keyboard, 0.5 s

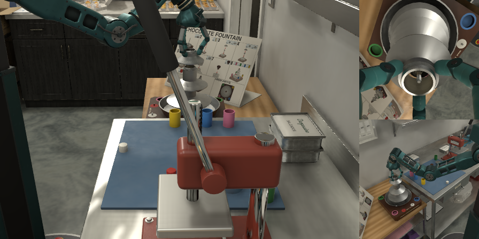R 37 393 1405, 0 100 1, -100 0 7, 46, tips 0 -32 152, 26 15 152, -27 16 153. Base. Camera 1458, 0 43 90, 100 0 0

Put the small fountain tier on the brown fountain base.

> f17 s1 x15
